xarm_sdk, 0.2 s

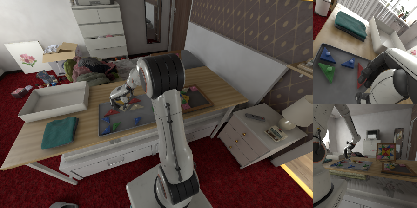R 642 42 88, 3 3 -100, 55 83 4, 21, tips 22 45 177, 34 88 178, 9 88 177, -14 57 94, -31 56 85. Base. Camera 11 116 728, 60 -35 -72, -50 -86 0
arm.set_servo_cartesian([642.4, 42.0, 88.2, 177.8, 0.5, 146.3])
arm.set_gripper_position(134)
arm.move_thumb(21.5, 45.0, 176.8)
arm.move_index(33.7, 88.0, 178.2)
arm.move_middle(9.2, 87.6, 177.5)
arm.move_ring(-13.7, 57.0, 93.7)
arm.move_little(-30.6, 55.9, 84.6)
base.move(0.0, 0.0, 0.0)

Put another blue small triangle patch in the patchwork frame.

arm.set_servo_cartesian([646.7, 96.2, 83.2, 177.3, 0.0, 155.3])
arm.move_thumb(21.4, 45.2, 176.8)
arm.move_index(33.7, 88.4, 178.2)
arm.move_ring(-13.7, 57.0, 93.8)
arm.move_little(-30.3, 55.9, 84.8)
base.move(-0.1, 0.0, 0.0)
